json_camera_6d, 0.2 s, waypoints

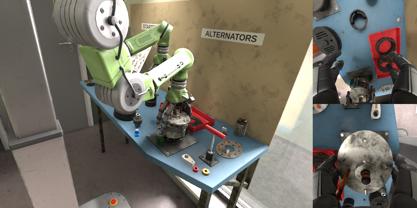R 78 65 774, -6 90 44, -82 21 -54, 126, tips 19 -73 146, 18 71 147, -18 72 147, -18 -71 147. L 26 -127 972, -4 90 43, 96 -8 26, 114, tips 18 65 147, 18 -65 147, -18 -65 147, -18 65 147. Base. Camera 500, 4 -90 -43
{"right": {"position": [0.078, 0.065, 0.774], "rotation": [0.575, 0.387, -0.720, -0.816, 0.211, -0.538], "gripper": 0.126, "thumb": [0.019, -0.073, 0.146], "index": [0.018, 0.071, 0.147], "middle": [-0.018, 0.072, 0.147], "ring": [-0.018, -0.071, 0.147]}, "left": {"position": [0.026, -0.127, 0.972], "rotation": [-0.265, -0.427, 0.864, 0.963, -0.080, 0.256], "gripper": 0.114, "thumb": [0.018, 0.065, 0.147], "index": [0.018, -0.065, 0.147], "middle": [-0.018, -0.065, 0.147], "ring": [-0.018, 0.065, 0.147]}, "base": [0.000, 0.000, 0.000]}

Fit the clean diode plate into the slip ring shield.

{"right": {"position": [0.079, 0.035, 0.760], "rotation": [0.575, 0.387, -0.721, -0.816, 0.207, -0.540], "gripper": 0.126, "thumb": [0.018, -0.072, 0.146], "index": [0.018, 0.072, 0.146], "middle": [-0.018, 0.071, 0.147], "ring": [-0.018, -0.071, 0.147]}, "left": {"position": [0.026, -0.127, 0.973], "rotation": [-0.266, -0.432, 0.862, 0.963, -0.086, 0.254], "gripper": 0.114, "thumb": [0.018, 0.065, 0.147], "index": [0.018, -0.065, 0.147], "middle": [-0.018, -0.066, 0.147], "ring": [-0.018, 0.065, 0.147]}, "base": [0.000, 0.000, 0.000]}
